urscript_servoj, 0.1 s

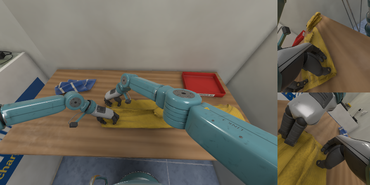R joints 70 -18 -87 23 102 -47 -59, 512 147 18, 0 0 -100, 9 100 0, 34, tips 15 22 124, 21 71 125, 4 70 125. L joints 64 52 -89 102 92 -41 -46, 400 158 18, 0 -1 -100, -9 100 -1, 32, tips 15 -23 124, 21 -70 125, 4 -70 125. Torso joints 329. Base. Head 0 50. Camera 137 0 580, 64 0 -77, 0 -100 0
servoj([1.2297, -0.3172, -1.5180, 0.3995, 1.7854, -0.8233, -1.0215]) # right
rq_move(165) # right
set_thumb([0.015, 0.022, 0.124]) # right
set_index([0.021, 0.071, 0.125]) # right
set_middle([0.004, 0.070, 0.125]) # right
servoj([1.1097, 0.9076, -1.5536, 1.7865, 1.6034, -0.7099, -0.8104]) # left
rq_move(170) # left
set_thumb([0.015, -0.023, 0.124]) # left
set_index([0.021, -0.070, 0.125]) # left
set_middle([0.004, -0.070, 0.125]) # left
set_torso([0.329])
set_base([0.000, 0.000, 0.0000])
set_head([0.0001, 0.8732])

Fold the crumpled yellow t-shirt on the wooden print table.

servoj([1.2252, -0.2990, -1.5197, 0.4231, 1.7824, -0.8195, -1.0157]) # right
rq_move(182) # right
set_thumb([0.015, 0.025, 0.124]) # right
set_index([0.021, 0.067, 0.125]) # right
set_middle([0.004, 0.066, 0.125]) # right
servoj([1.1088, 0.8976, -1.5573, 1.7808, 1.5931, -0.7103, -0.8000]) # left
rq_move(189) # left
set_thumb([0.015, -0.027, 0.124]) # left
set_index([0.021, -0.065, 0.125]) # left
set_middle([0.004, -0.066, 0.125]) # left
